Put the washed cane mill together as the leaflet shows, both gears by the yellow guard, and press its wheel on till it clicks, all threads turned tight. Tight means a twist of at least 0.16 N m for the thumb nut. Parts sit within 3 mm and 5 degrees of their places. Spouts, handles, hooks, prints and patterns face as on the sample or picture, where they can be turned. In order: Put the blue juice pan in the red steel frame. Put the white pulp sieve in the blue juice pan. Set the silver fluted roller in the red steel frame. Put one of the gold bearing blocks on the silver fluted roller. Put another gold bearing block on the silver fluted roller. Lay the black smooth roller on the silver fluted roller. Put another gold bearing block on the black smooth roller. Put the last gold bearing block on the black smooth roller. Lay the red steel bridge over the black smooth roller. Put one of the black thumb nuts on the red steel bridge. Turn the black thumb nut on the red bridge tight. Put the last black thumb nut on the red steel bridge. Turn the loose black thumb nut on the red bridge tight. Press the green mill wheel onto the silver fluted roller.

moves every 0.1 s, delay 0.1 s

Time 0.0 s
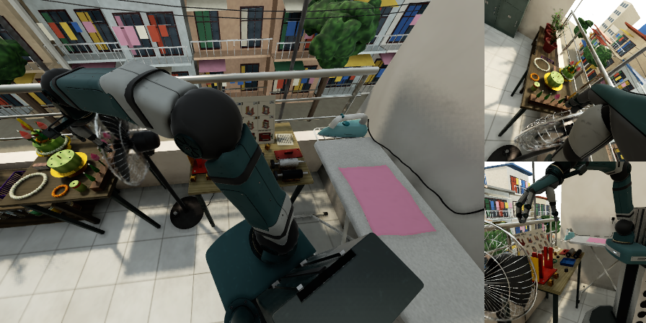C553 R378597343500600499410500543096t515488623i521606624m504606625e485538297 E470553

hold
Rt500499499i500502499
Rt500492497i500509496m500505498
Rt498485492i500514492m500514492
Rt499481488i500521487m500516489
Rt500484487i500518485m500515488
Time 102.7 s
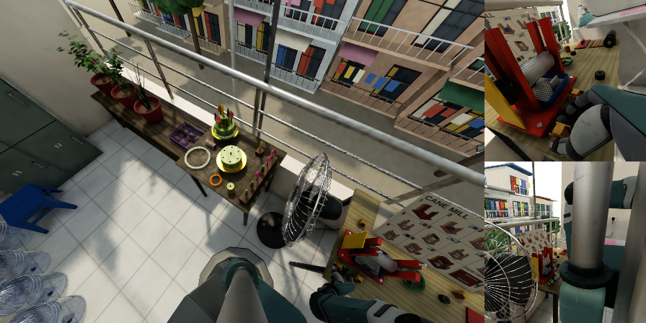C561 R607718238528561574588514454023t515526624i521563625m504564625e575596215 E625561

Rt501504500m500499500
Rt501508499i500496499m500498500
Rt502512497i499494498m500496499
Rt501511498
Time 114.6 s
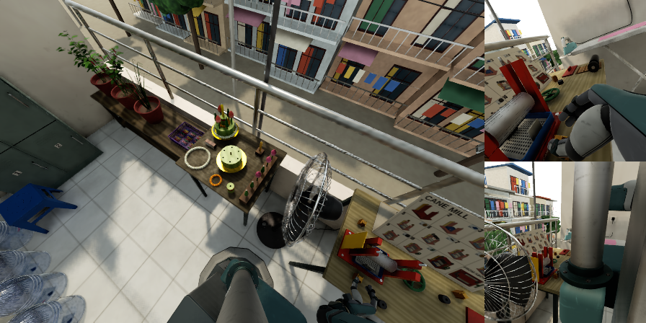C561 R624710225551546573582501442033t515524624i521571625m504572625e579601204 E625561

R503514504
R501514501t500498500i500501500
R500512500
R500509500
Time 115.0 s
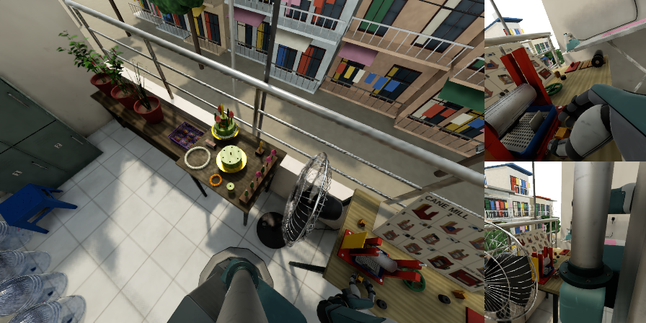C561 R625716226550546573582501443033t515523624i521571625m504571625e580607205 E625561

hold
R500502499
hold
hold
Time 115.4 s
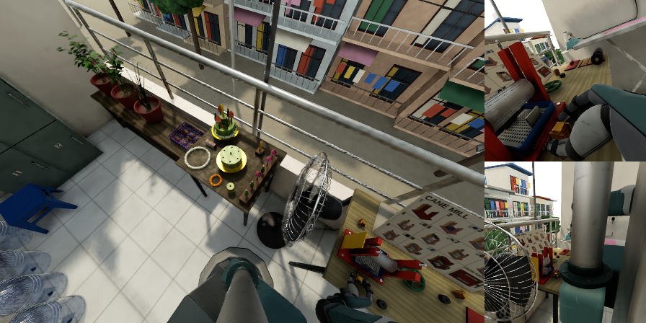C561 R625718226550546573582501443033t515523624i521571625m504571625e580608205 E625561

R499499500t500505500i500495500m500496500
hold
Rt500505500i500495500m500496500
Rt500505500i500495500m500496500
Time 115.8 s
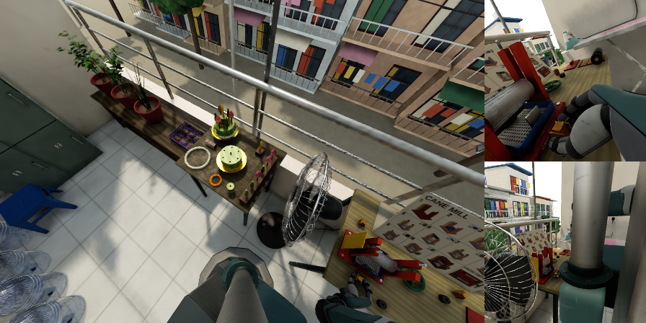C561 R625718226550546573582501443024t515528624i521566625m504567625e580608205 E625561

Rt500504500i500495500m500496500
Rt500499500i500500499m500496500
Rt500502499i500498499m500501500
Rt501507498i500496499m500500499
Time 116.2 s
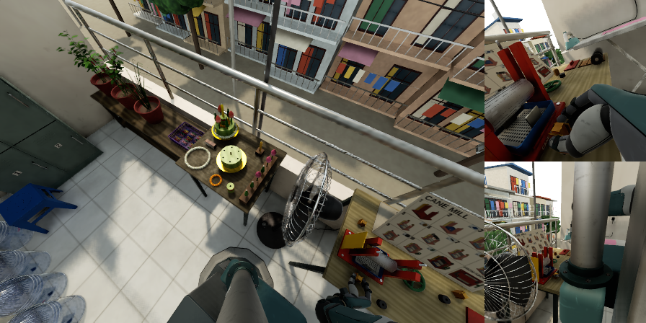C561 R625718226550546573582501443022t515528625i521565625m504564625e580608205 E625561

Rt501512497i500493499m500499499
Ri500492498m500497499
hold
Ri499492498
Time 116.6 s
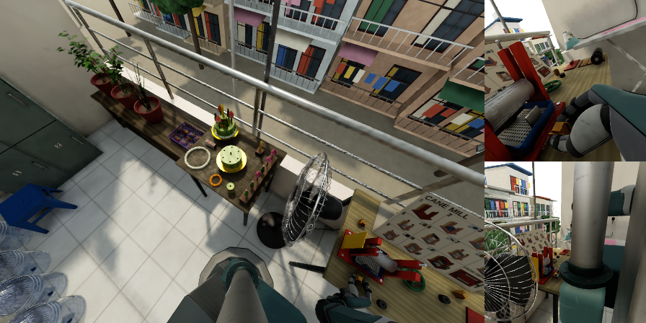C561 R625718226550546573582501443020t515530624i522564625m504565625e580608205 E625561

Rm500497499
hold
hold
R500495500
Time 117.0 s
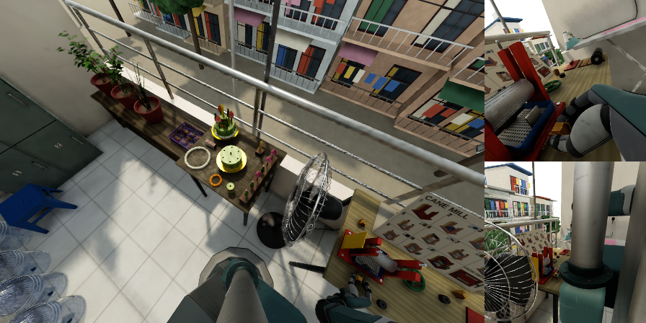C561 R625718226550546573582501443020t515530624i521564626m504565625e580608205 E625561

R500488500
R500481499
R498475499499500501500
R499468499
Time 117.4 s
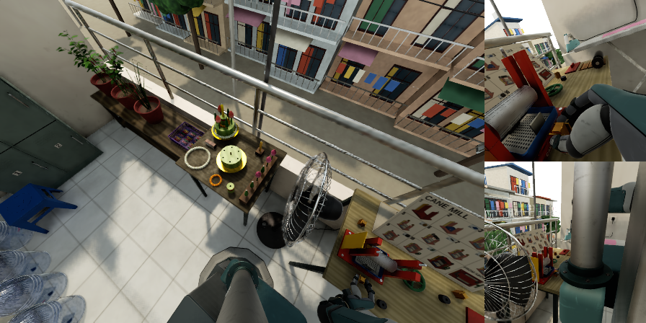C561 R624710226550547573582501443020t515530624i521564626m504565625e579600204 E625561

R501462500498499500500
R508456503498499501500
R516452506498499501500
R523453508498499501500
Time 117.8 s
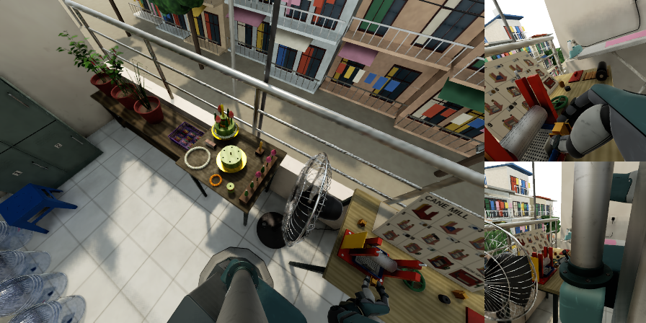C561 R628692227548550572583500444020t515530624i521564626m504565625e574580203 E625561

R528456509498499501500
R533458510498499500500
R536461511498499500500
R538464512498499501500
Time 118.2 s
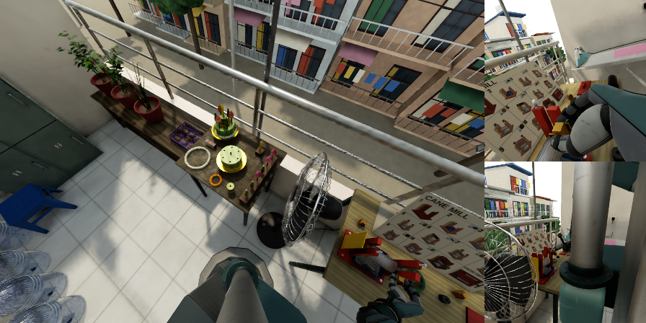C561 R642674232547552571584499446020t515530624i521564626m504565625e567565201 E625561

R538468512498499501500
R535479511498499500500
R530491509
R518503505
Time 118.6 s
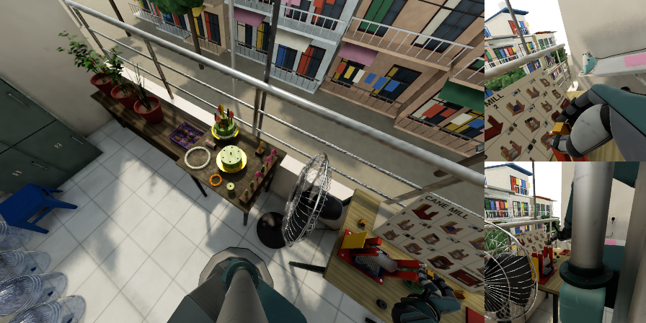C561 R657665237545555571585499447020t515530624i521564626m504565625e565563201 E625561

R506508501500500500500
R500507499
hold
hold
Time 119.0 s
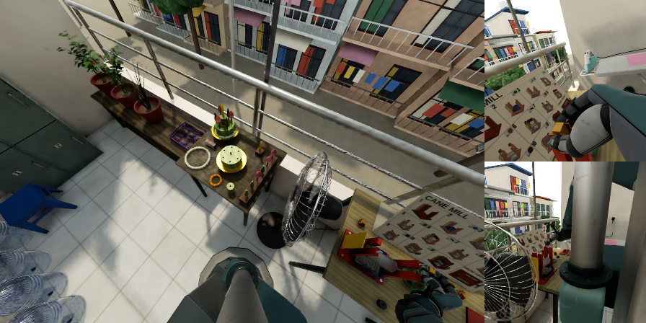C561 R658667237545555571585499447020t515530624i521564626m504565625e567566202 E625561

hold
R499503498503501499500
R499506497505503499500
R499508498505503499500
R500508499505502499500
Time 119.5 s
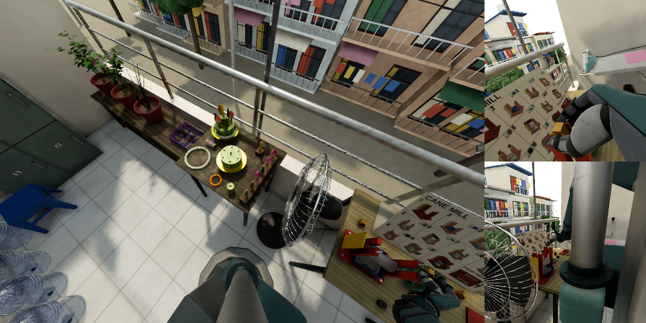C561 R658669236547551572583501445020t515530624i521564626m504565625e568568202 E625561

R500509499
R500508499
R500505499
R499504500
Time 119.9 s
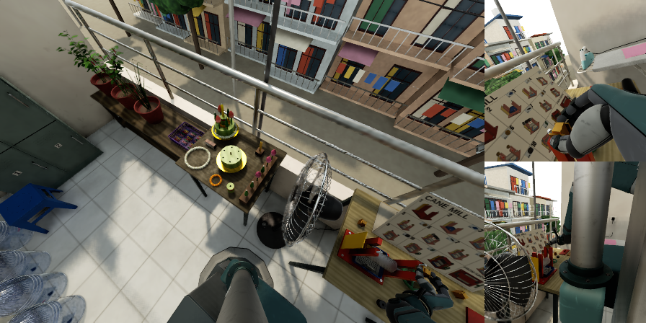C561 R658673236548548573583502444020t515530624i521564626m504565625e570571202 E625561

hold
hold
hold
hold
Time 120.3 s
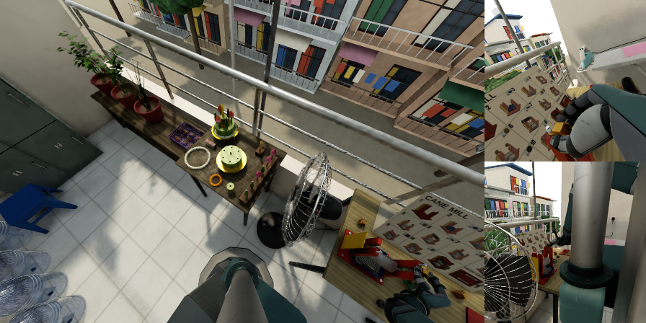C561 R658674236548548573583502444020t514530624i521564626m504565625e570572202 E625561

Rt503510498
hold
R500498499
hold
hold
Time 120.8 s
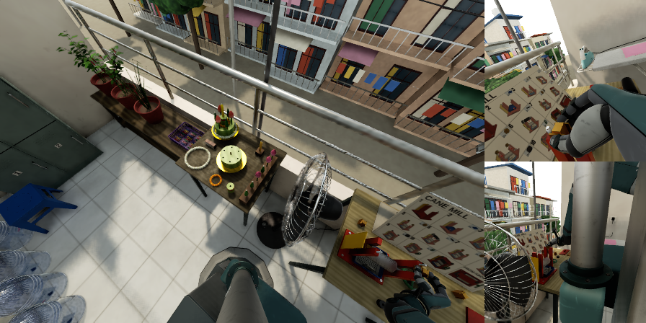C561 R658673236548548573583502444020t515530624i521564626m504565625e570571202 E625561

R499500500
R499501500
R499505499
R500509499499500499500
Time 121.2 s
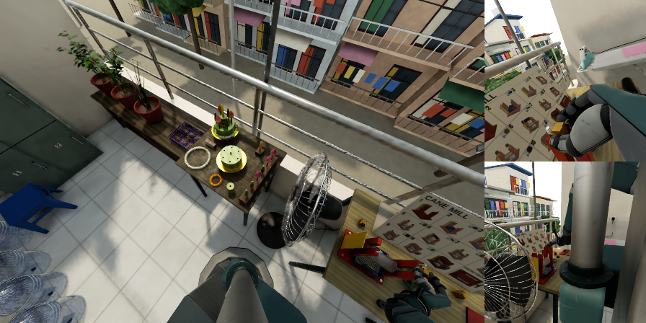C561 R658674236548548573583502444020t515530624i521564626m504565625e570572202 E625561

R500513499
R500516499499500499500
R500518499
R500519499499500500500
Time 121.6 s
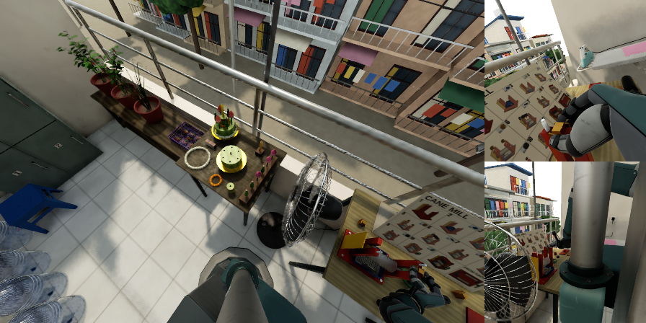C561 R658680236549549573583500444020t515530624i521564626m504565625e573578203 E625561

R499519499
R500518499
R500518499
R500517499
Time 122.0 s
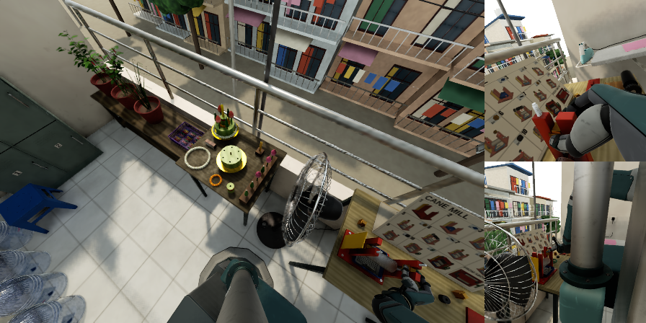C561 R659688236548549572583500444020t515530625i521564626m504565625e576585204 E625561

R500513499
R499509499
R500504499
R500501499
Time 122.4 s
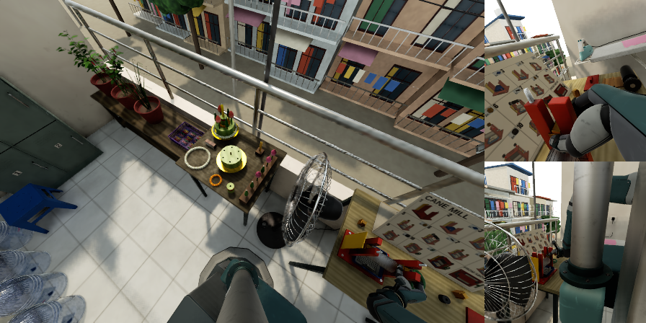C561 R658694236549549572583500444020t516530625i521564626m504565625e577589204 E625561

hold
hold
Rt500508498i500494498m500498499
Rt500503500i500498500m500499500
Rt500499500i500501500m500501500
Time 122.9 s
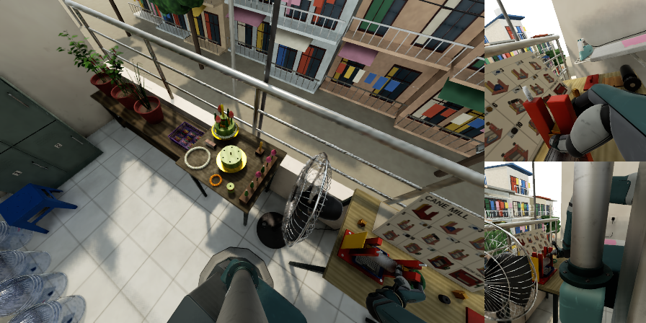C561 R659694236549549572583500444020t515529625i521564626m504565625e577589204 E625561

Rt500497500i500503500m500503500
Rt501497500i500504500m500504500
Ri500503500m500502500
Rt500498500i500502500
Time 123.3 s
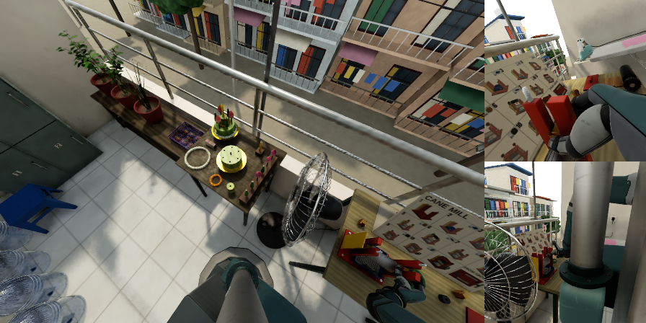C561 R659694236549549572583500444027t516526625i521568626m504568625e577589204 E625561

hold
hold
R500502501
R500503501t500500499
R501502500
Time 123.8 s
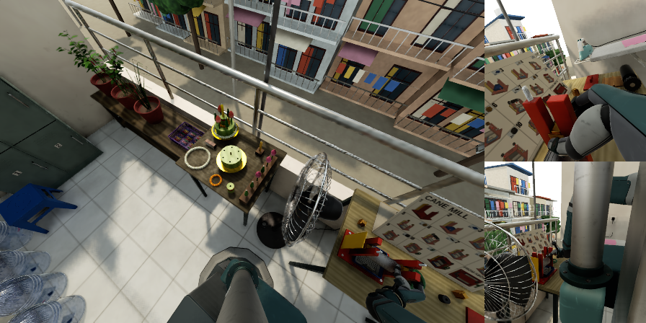C561 R659694236548549572583500444029t515525625i521569626m504568625e577590204 E625561

R502500498
R502500498
hold
hold
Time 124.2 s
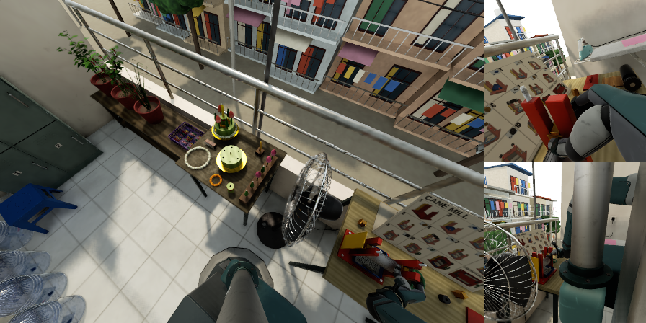C561 R659695236549549572583500444029t515525624i521569626m504568625e577590204 E625561

R499500500
R497499500t500501500
R495497500
R493494496
R491492490500501500500
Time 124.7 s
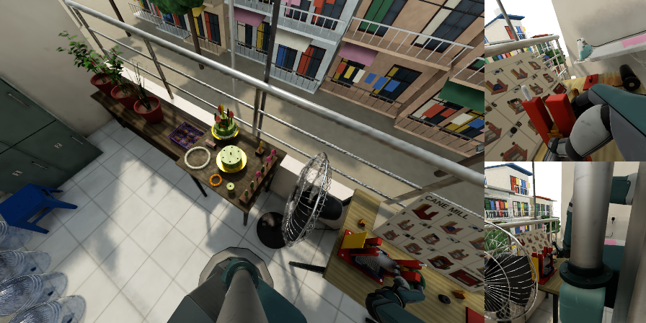C561 R657693235549549572583500444028t515525624i521569626m504568625e577588204 E625561

R487491483500502500500
R486492479500503500500
R488494483501503500500
R492496489
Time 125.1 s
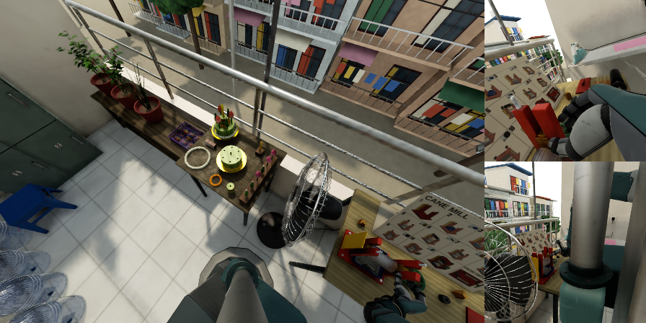C561 R652690227552549570581500441028t515525624i521569626m504568625e576583200 E625561

R496498495500501500500
hold
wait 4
R500501500
hold
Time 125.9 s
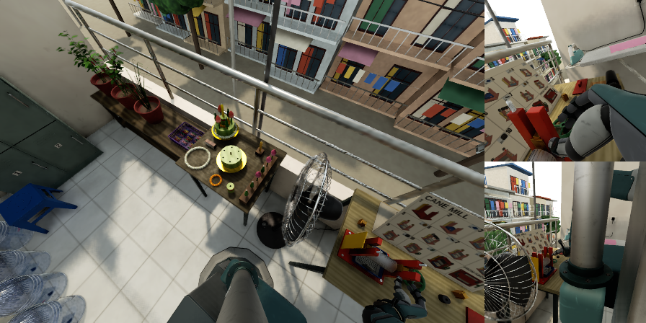C561 R651690226552549570580500440028t515525624i521569626m504568625e576582200 E625561

hold
hold
R501499498497499500500t500488500i500512499m500513500
R503499496493498501500t500483500i500517499m500517500
R505499494488496503500i500514500
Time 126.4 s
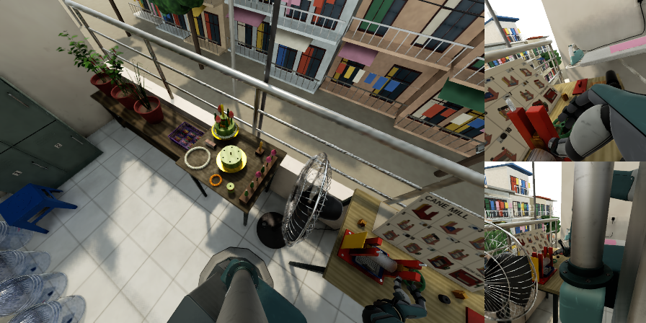C561 R652690225551551569581498441041t515520624i521575625m504575625e576581199 E625561

R508498492483494504500
R510497489478492505500
R512497487475489506500
R513498485474487508500
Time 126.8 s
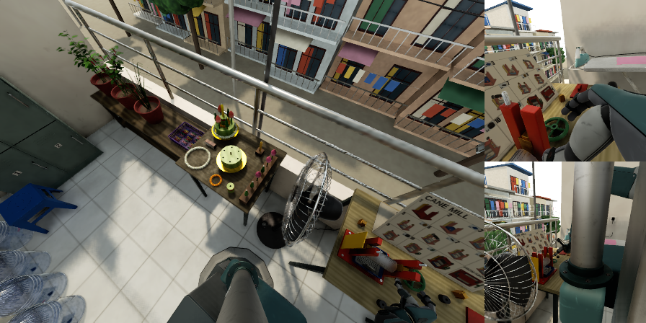C561 R655690221541572556587489452062t515509624i521586626m504585625e574576196 E625561

R513498485475487508500
R511498487479487507500
R509498489482488506500
R506499492488491504500
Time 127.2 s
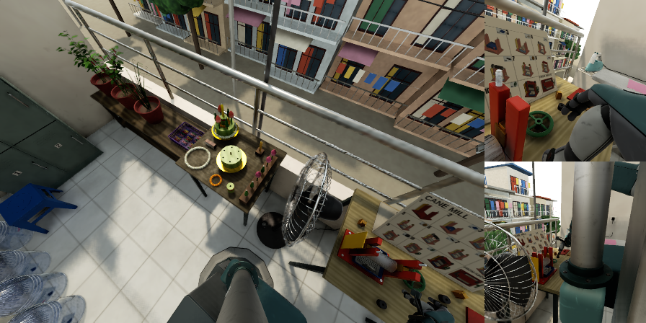C561 R659690215523591534595485474062t515508624i521586626m504585625e573573194 E625561

R504499495493495502500
R501500498497498501500
hold
R500500500500500500500
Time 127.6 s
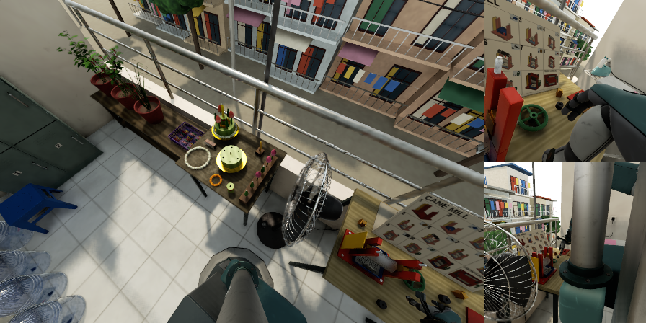C561 R661690213518595526597486482062t515508624i521586626m504585625e573573193 E625561

hold
B501500500
B507500500
B519500500
B533500500
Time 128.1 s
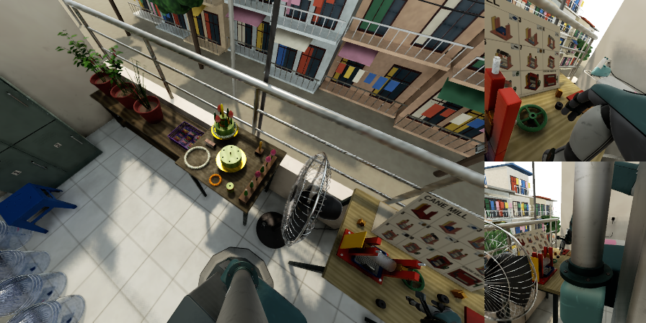C561 R661690212518595526597486482062t515508624i521586626m504585625e574573192 E625561

B546500500
B554500500
B560500500
B561500500
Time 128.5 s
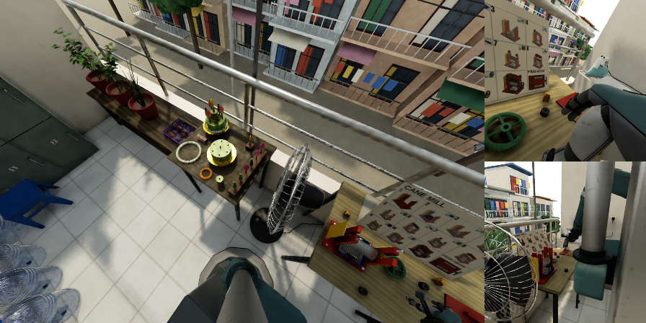C561 R661690213518595526597486482062t515508624i521586626m504585625e573573193 E625561

B560500499
B555500499
B547500500
R499499500 B536500500
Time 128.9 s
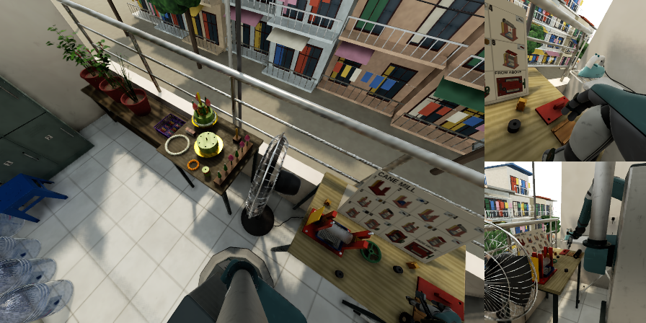C561 R660690213518595527598487482062t515508624i521586626m504585625e572573194 E625561

B523500500
hold
hold
hold
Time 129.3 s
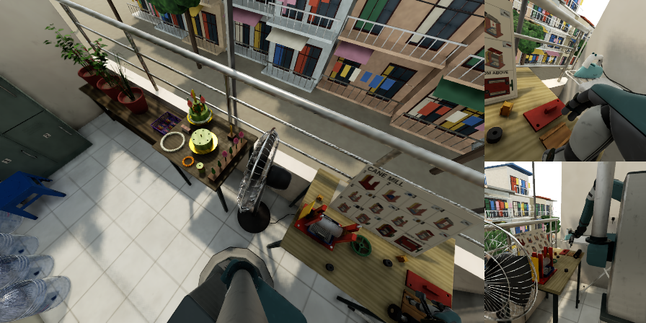C561 R661690213518595526597486482062t515508624i521586626m504585625e573573193 E625561

hold
hold
hold
hold
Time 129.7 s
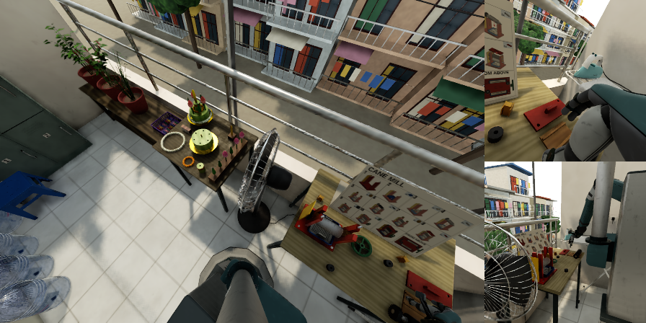C561 R661690213518595526597486482062t515508624i521586626m504585625e573573193 E625561

hold
hold
R501501499498498501500
R502501497495496502500
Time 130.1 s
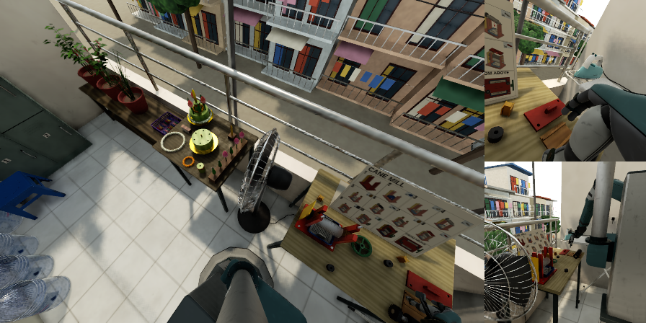C561 R661690212517595525598487484062t515508624i521586626m504585625e573573193 E625561

R505503494490492504500
R508505491486487506500
R510507489482483508500
R511508487481480509500
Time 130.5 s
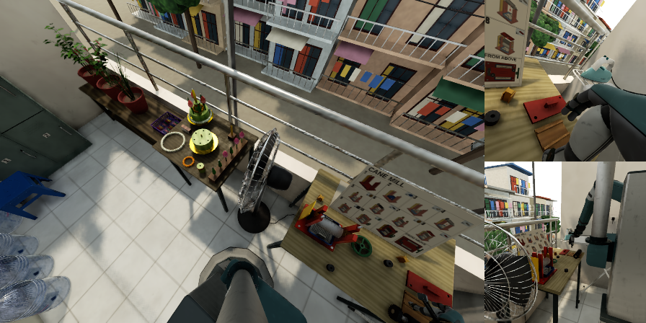C561 R663693208506600508600494503062t515508624i521586626m504585625e574576192 E625561

R511508486481479510500
R511508486482478510500
R510509486483477510500
R509509485484476510500
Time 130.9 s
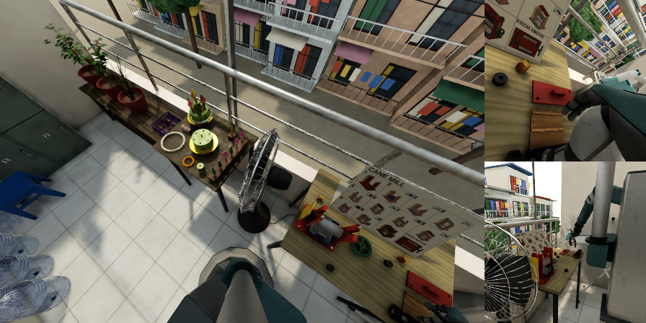C561 R668696201493598480592514535062t515508624i521586626m504585625e578585191 E625561

R509509485485475510500
R509510485487475510500
R508512486489478509500
R506515489492482508500
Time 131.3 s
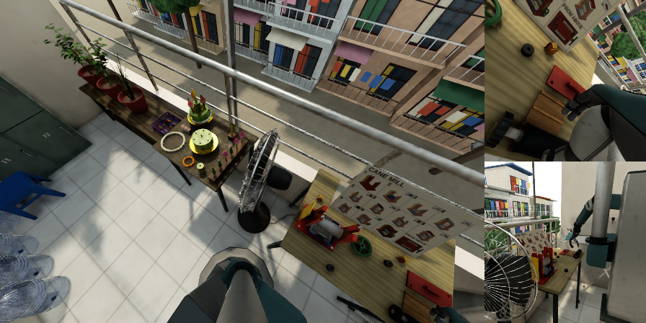C561 R671701194490590458571536561062t515508624i521586626m504585625e582599190 E625561

R503515493496489505500
R501513497
hold
R500502500500500499500
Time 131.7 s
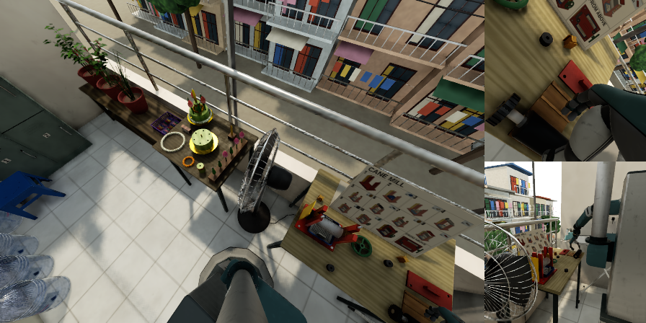C561 R672706192490588454563542566062t515508624i521586626m504585625e583608189 E625561

hold
hold
R498504499t500502500i500501500
R497509497500501500500t500506500i500498500m500499500
